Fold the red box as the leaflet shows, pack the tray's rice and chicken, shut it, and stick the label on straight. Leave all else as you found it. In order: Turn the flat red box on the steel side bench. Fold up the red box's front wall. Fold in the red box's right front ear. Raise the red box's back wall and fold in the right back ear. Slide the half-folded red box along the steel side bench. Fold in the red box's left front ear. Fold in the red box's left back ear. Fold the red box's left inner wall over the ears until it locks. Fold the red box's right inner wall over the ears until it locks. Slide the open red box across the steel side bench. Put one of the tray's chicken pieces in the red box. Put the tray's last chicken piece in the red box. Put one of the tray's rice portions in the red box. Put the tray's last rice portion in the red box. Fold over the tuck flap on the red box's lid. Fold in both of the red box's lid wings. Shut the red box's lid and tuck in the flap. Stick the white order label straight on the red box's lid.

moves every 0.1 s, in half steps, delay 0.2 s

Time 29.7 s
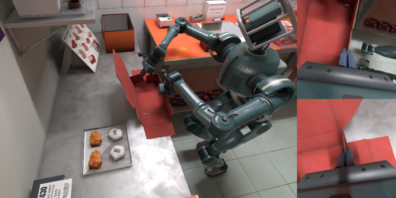C546 R494679477445583490482499598003e563621544 L534680439492590542598500519003e579638352

B496535500
B497533500
B497531500
B497528500
B497523500
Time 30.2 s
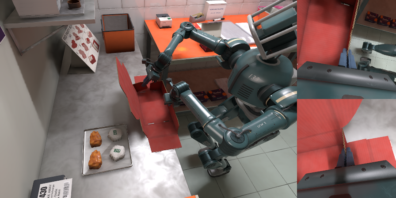C546 R500679458445583490482499598003e568621526 L540680420492590542598499519003e584638334

B498518500
B499512500
B499506500
hold
hold
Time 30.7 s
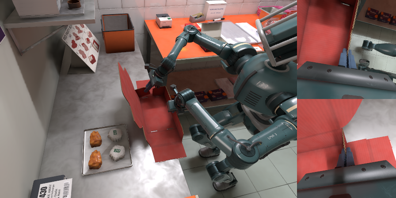C546 R503679448445583490482499598003e572621515 L543680410492590542598500519003e588638323

hold
hold
R506508485 L497504490
R507508471 L497504476
R506508451 L499504456
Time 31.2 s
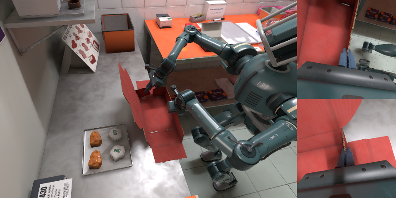C546 R503679447445583490482500598003e572621515 L544680409492590542598500519003e588638322

R509508435 L499504442
R509508424500494496500 L500504432498498500500
R511510420 L502504427
R517516424e473500441 L500504428498498502500
R526524433499496494500e478502448 L499504436
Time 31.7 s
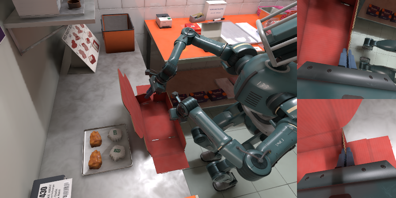C546 R504679432445583490481500598003e567621506 L544680395493590542598499519003e593639314

R528532448501496492500e486504463 L498504450
R528536465501496490500 L498504466
R522538479500496486500 L498504484498498500500
R515540490502496482500 L495504494
R511540495504496481500
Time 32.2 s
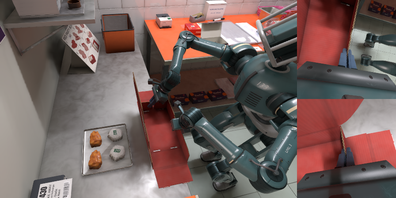C546 R509684420448585490481500598003e562621494 L545680382492590542598500520003e601639304

R510546497504496481500
R510554497502496484500
R510558499502496484500
R510558499
hold
